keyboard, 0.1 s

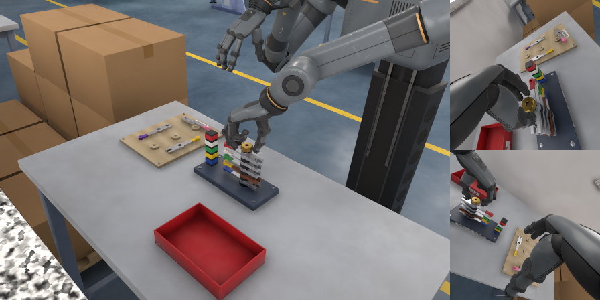R 61 366 1013, 0 100 0, -79 0 -61, 96, tips 17 -13 122, 29 106 123, 6 107 125, -18 107 121. L 61 483 768, -1 100 -1, 90 1 -44, 33, tips 17 -22 123, 26 -72 124, 6 -72 124, -13 -40 66. Base. Camera 619, 1 55 84, 100 -2 0

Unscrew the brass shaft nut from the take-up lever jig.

L> e6
